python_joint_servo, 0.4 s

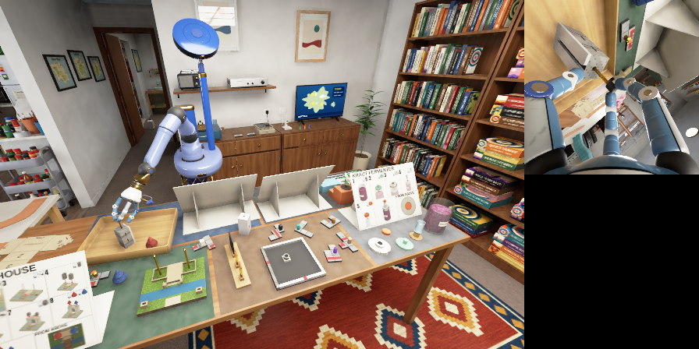R joints 5 49 -30 95 38 -4 -7, 627 -364 162, 47 -58 -67, 45 -49 74, 38, tips 0 -52 147, 14 6 149, -12 6 149. Torso joints 580. Base. Camera 1598 16 801, -84 28 -47, 32 95 -2
arm.servo_j([0.085, 0.863, -0.522, 1.660, 0.670, -0.066, -0.128])
arm.gripper.move(0.038)
arm.move_thumb(0.000, -0.052, 0.147)
arm.move_index(0.014, 0.006, 0.149)
arm.move_middle(-0.012, 0.006, 0.149)
torso.move(0.580)
base.move(0.000, 0.000, 0.000)

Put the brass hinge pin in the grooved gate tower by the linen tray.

arm.servo_j([0.132, 0.913, -0.453, 1.650, 0.653, -0.130, -0.117])
arm.gripper.move(0.023)
arm.move_index(0.011, 0.006, 0.148)
arm.move_middle(-0.009, 0.005, 0.148)
